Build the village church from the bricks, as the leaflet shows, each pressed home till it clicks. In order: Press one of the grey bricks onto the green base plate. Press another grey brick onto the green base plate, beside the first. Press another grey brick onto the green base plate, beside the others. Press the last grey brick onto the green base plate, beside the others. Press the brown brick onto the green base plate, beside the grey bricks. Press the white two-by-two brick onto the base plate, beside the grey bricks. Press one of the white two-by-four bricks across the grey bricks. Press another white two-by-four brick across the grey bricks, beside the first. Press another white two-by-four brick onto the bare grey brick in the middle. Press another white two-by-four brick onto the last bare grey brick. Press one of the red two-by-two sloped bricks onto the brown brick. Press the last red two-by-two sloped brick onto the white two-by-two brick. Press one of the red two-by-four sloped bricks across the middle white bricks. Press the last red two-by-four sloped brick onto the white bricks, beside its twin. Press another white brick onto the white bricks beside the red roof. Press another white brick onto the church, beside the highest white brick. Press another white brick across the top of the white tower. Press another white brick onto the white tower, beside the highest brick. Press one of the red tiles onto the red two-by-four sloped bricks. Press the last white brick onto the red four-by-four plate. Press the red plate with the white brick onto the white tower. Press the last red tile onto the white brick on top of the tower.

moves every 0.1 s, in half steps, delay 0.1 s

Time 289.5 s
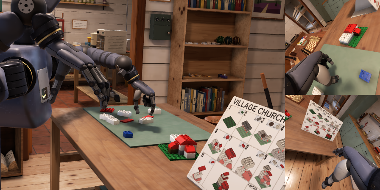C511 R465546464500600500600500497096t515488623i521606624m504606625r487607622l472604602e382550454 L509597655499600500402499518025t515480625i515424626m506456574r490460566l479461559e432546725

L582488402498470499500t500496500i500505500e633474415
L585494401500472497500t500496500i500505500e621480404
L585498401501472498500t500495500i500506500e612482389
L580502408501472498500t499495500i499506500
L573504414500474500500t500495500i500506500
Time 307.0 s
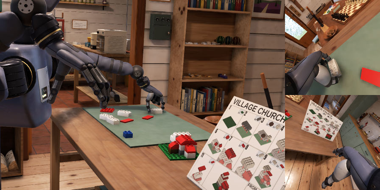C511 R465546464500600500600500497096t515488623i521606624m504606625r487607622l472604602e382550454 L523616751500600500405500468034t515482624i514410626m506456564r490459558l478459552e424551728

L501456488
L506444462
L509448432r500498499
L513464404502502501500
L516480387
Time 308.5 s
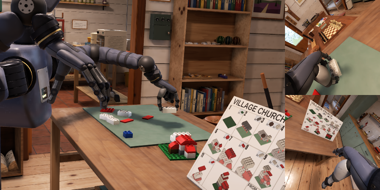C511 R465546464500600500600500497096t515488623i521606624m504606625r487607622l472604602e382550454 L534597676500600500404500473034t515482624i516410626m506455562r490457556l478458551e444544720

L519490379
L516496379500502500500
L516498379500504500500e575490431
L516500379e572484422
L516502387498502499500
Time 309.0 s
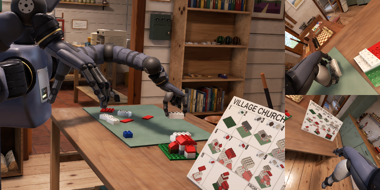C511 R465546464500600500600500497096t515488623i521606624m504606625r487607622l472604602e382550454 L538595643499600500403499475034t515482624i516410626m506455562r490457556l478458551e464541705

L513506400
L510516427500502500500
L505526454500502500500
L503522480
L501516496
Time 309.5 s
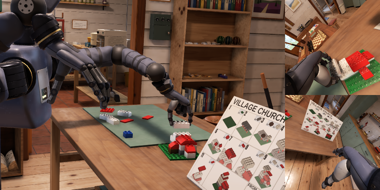C511 R465546464500600500600500497096t515488623i521606624m504606625r487607622l472604602e382550454 L541599622500600500403500477034t515482624i516410626m506455562r490457556l478458551e477542687

hold
hold
hold
L500500500
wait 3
L502510501500498500500
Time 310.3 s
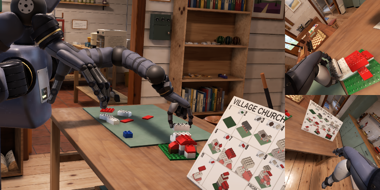C511 R465546464500600500600500497096t515488623i521606624m504606625r487607622l472604602e382550454 L541600622500600500403500477034t515482624i516410626m506455562r490457556l478458551e477542687

L505518504
L504522501499498502500
L502520497
L501516496
L501510498e500500500
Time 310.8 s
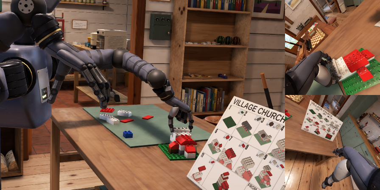C511 R465546464500600500600500497096t515488623i521606624m504606625r487607622l472604602e382550454 L542605622499600499403499475034t515482624i516410626m506455562r490457556l478458551e478545686

L500508500t504475494i501528498e499496502
L500506500
hold
hold
L500504500500500500500
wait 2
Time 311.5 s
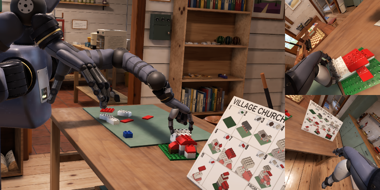C511 R465546464500600500600500497096t515488623i521606624m504606625r487607622l472604602e382550454 L542606622500600499403500476035t515482624i515410626m506455562r490457556l478458551e478545686

L499498502t503471493i502531497
L500494500t503471492i502532497
L502496501t503470492
hold
L500504500
L500508500
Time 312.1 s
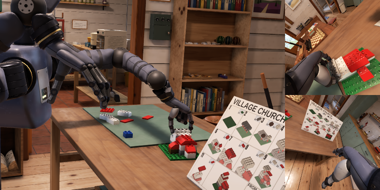C511 R465546464500600500600500497096t515488623i521606624m504606625r487607622l472604602e382550454 L542606622499600499403499476034t516482624i515410626m506455562r490457556l478458551e478544686

L500516500
L500526500499500502500
L502536501499500504500
L502544501500500507500t502471492
L500542503
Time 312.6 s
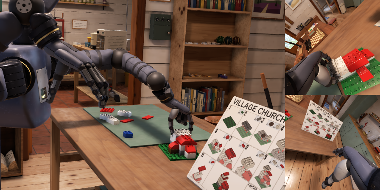C511 R464546464500600500600500497096t515488623i521606624m504606625r487607622l472604602e382550454 L542607622500600498403500475034t515482624i514410626m506455562r490457556l478458551e478546686

L500528503
L500504503502500501500
L500488503502500497500
L500486503502500494500
L499490502
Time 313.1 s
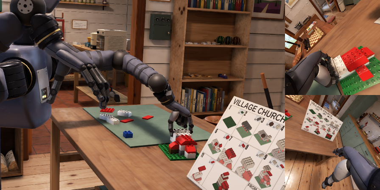C511 R465546464500600500600500497096t515488623i521606624m504606625r487607622l472604602e382550454 L542608622499600499403498475034t515482624i515410626m506455562r490457556l478458551e478546686

hold
hold
L500500500
L500498500t502472493i502530497
hold
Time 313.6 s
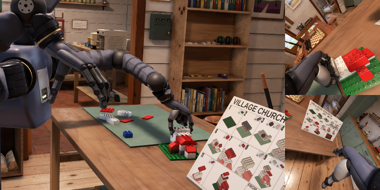C511 R465546464500600500600500497096t515488623i521606624m504606625r487607622l472604602e382550454 L542607622500600499403500475034t515482624i515410626m506455562r490457556l478458551e478546686

hold
Lt502473494i503528498
hold
hold
L501496498
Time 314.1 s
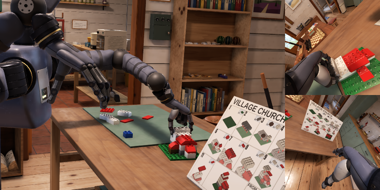C511 R465546464500600500600500497096t515488623i521606624m504606625r487607622l472604602e382550454 L542607622500600499403500475035t515483624i515410626m506455562r490457556l478458551e478546686

L504494495500502500500
L505496496500504500500
L505500496
L502504497500502500500e501498498
Re498498499 L500508497e500498500
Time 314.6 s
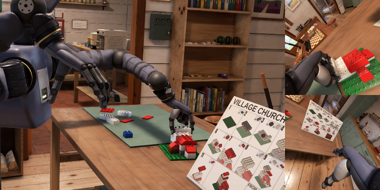C511 R465546464500600500600500497096t515488623i521606624m504606625r487607622l472604602e382550454 L543606621500600499403500477035t515483624i515410626m506455562r490457556l478458551e479546686

Le499498502
L500502500
hold
hold
hold
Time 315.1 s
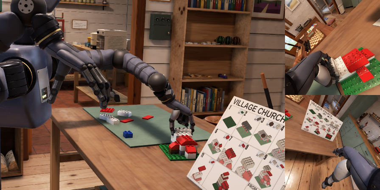C511 R465546464500600500600500497096t515488623i521606624m504606625r487607622l472604602e382550454 L543607621500600499403500478035t515483624i515410626m506455562r490457556l478458551e479545686

L500510500t505462487i503540493m500500501
L500520500499500502500t505458485i503545491
L500528500499500504500t505456483i504547489
L502530501499500504500t505455483
L500530503499500504500m500500499
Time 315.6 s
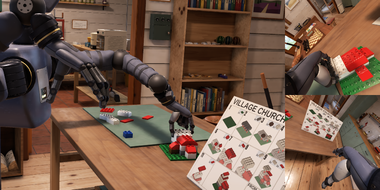C511 R464546464500600500600500497096t515488623i521606624m504606625r487607622l472604602e382550454 L543609621498600498403498478034t514482624i515411626m506455563r490457556l478458551e479547685

L502526504
L502508504503500500500
L500490503505500494500
L502488501
hold
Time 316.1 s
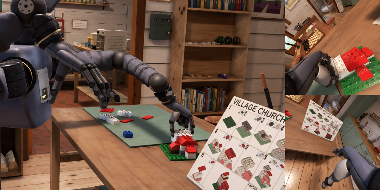C511 R465546464500600500600500497096t515488623i521606624m504606625r487607622l472604602e382550454 L543608621499600499403499478034t515482624i516411625m506455562r490457556l478458551e479546685

hold
hold
L500498500t504458485i503544491
L500496500t504462488i503540493
Lt503465489i503537494
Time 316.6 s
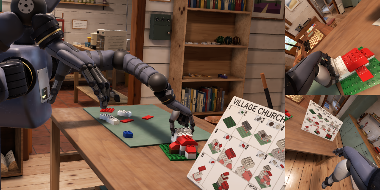C511 R465546464500600500600500497096t515488623i521606624m504606625r487607622l472604602e382550454 L543608621499600499402499478034t515482624i515411625m506455562r490457556l478458551e479546685

Lt503467490i504535495
Lt502468491i502533496
Lt502469491i501532496
Lt502470492i501531496
Li502530497
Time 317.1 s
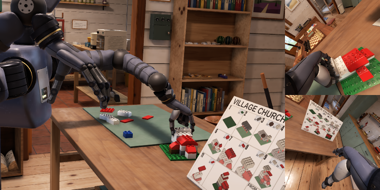C511 R465546464500600500600500497096t515488623i521606624m504606625r487607622l472604602e382550454 L543607621499600499403499478034t514482624i514411625m506455562r490457556l478458551e479546685

hold
Lt503471493i503529497
hold
L503500500
L506500499500498500500
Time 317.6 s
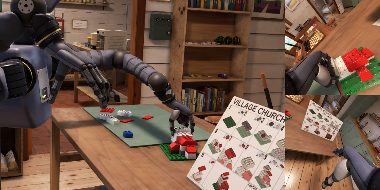C511 R465546464500600500600500497096t515488623i521606624m504606625r487607622l472604602e382550454 L543607621499600500403499478035t514483624i516411626m506455562r490457556l478458551e479546685

L507502498
L506504499500498500500
L504506498
L501506498
L500504500
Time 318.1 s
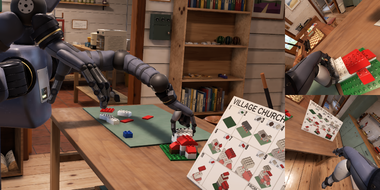C511 R465546464500600500600500497096t515488623i521606624m504606625r487607622l472604602e382550454 L545608621499600499403499476035t514483624i516411626m506455562r490457556l478458551e479547684

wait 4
Lt502485498i500514500
Lt499500500i500501500
Lt500501500i500499500
Lt500502500i500498500
Lt500503500i500497500
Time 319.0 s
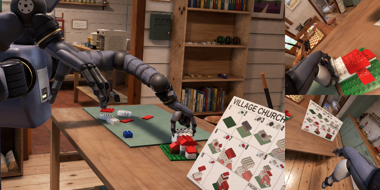C511 R465546464500600500600500497096t515488623i521606624m504606625r487607622l472604602e382550454 L545608621499600499403499476037t513485624i516409625m506455562r490457556l478458551e479547684

Lt501510500i500495500m500501503r500501502l500501501
Lt502514500i500495500m500501507r500504503l500500503
Lt502514499i499498500m500501509r500501505l500501504
Lt501505500i499503500m500501507r500501503
Lt500499500i500506500m500500505r500499505l501502505
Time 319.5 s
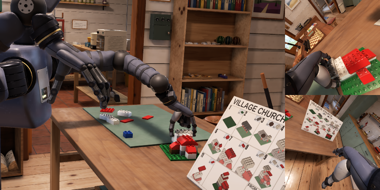C511 R465546464500600500600500497096t515488623i521606624m504606625r487607622l472604602e382550454 L545609621499600499403499476052t515497624i515403625m506457568r490460559l478459554e479547684

Li500506500r500501505l501502503
L500498500i500504500m500499502l501501503
L500494500t500499500r500500502e499492502
L500486500r500500501l500500501e499488502
L500486500r500500501l500500501e498490503
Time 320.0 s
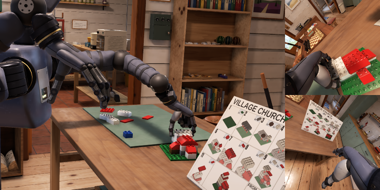C511 R465546464500600500600500497096t515488623i521606624m504606625r487607622l472604602e382550454 L545608621499600499403499476048t515496624i515410625m506456574r490460565l479461559e479545684

Le499496502
hold
hold
L500500500
Lt500494500i500505500
hold
